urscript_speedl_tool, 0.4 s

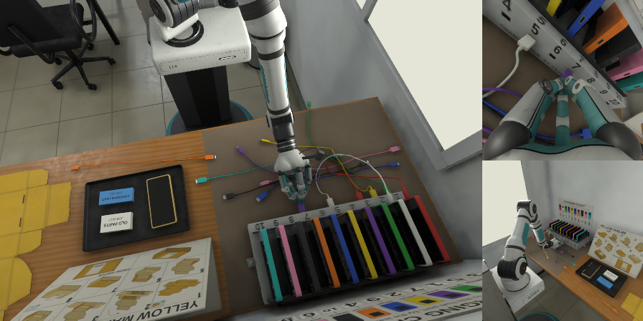R 165 742 188, 24 41 -88, -96 22 -16, 0, tips 0 -7 148, 9 -1 149, 5 8 145, -4 6 151, -8 -2 148. Base. Camera 1599, -2 92 39, 100 2 0

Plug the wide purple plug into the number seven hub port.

speedl(in_tool([0.006, 0.001, 0.010, -0.03, 0.02, -0.03]), a=5)
rq_move(217)
set_thumb([0.000, 0.000, 0.000])
set_index([0.000, 0.000, 0.000])
set_middle([0.000, 0.000, 0.000])
set_ring([0.000, 0.000, 0.000])
set_little([0.000, 0.000, 0.000])
set_base([0.000, 0.000, 0.000])
